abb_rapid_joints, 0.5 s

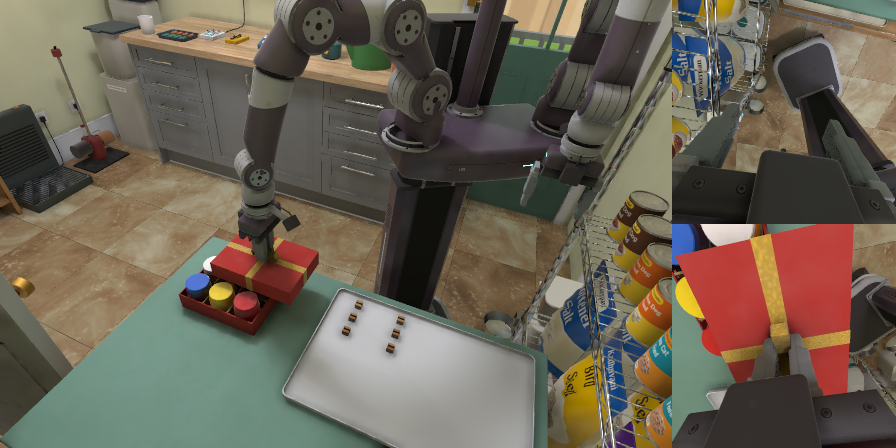R joints 75 33 41 89 1 17 49, 155 -537 129, 0 1 -100, -82 57 0, 16. L joints -32 7 15 140 0 18 -3, 252 68 277, -1 0 -100, -56 -83 0, 94. Torso joints 835. Base. Camera 794 -519 738, -75 17 -64, 19 98 4
T_ROB_R: MoveAbsJ [74.9,32.9,40.9,89.3,0.5,17.1,49.3], vmax, fine, tool0;
T_ROB_R: g_MoveTo 15.7;
T_ROB_L: MoveAbsJ [-31.8,7.5,15.3,140.0,0.4,17.5,-2.7], vmax, fine, tool0;
T_ROB_L: g_MoveTo 94.0;
Set_torso [835.3];
Set_base [0.0,0.0,0.0];

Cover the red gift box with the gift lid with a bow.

T_ROB_R: MoveAbsJ [75.1,36.0,38.6,84.9,0.4,19.6,49.2], vmax, fine, tool0;
T_ROB_R: g_MoveTo 0.0;
T_ROB_L: MoveAbsJ [-31.8,7.5,15.3,140.0,0.3,17.6,-2.5], vmax, fine, tool0;
Set_base [0.0,0.1,0.0];
